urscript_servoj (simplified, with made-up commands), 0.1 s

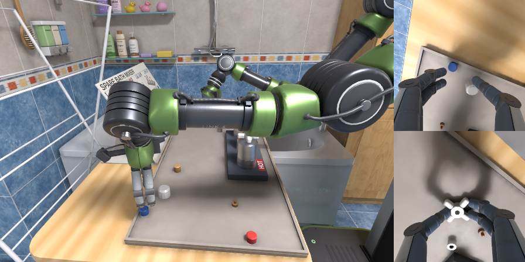R joints 10 24 90 29 -86 136, 648 -269 29, 0 0 -100, -78 -63 0, 28, tips 0 -22 145, 12 24 147, -12 22 147. L joints 9 56 38 40 -87 99, 775 259 60, 0 0 -100, 30 -95 0, 46, tips 0 32 145, 12 -32 147, -12 -31 146. Torso joints 533. Base. Camera 606 650 406, 11 -90 -43, -99 -11 -3
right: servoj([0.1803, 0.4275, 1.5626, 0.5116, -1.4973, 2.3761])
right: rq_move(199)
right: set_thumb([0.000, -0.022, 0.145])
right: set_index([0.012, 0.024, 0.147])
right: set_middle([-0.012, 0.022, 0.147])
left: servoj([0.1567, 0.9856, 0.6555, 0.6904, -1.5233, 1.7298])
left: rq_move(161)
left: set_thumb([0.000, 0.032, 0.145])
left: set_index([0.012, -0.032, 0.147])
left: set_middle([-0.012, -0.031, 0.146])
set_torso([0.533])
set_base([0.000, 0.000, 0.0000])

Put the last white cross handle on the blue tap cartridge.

right: servoj([0.1674, 0.4429, 1.6428, 0.5059, -1.5778, 2.4298])
right: rq_move(229)
right: set_thumb([0.000, -0.006, 0.139])
right: set_index([0.012, 0.009, 0.142])
right: set_middle([-0.012, 0.007, 0.142])
left: servoj([0.1569, 0.9849, 0.6565, 0.6906, -1.5237, 1.7298])
left: rq_move(160)
left: set_middle([-0.012, -0.032, 0.146])
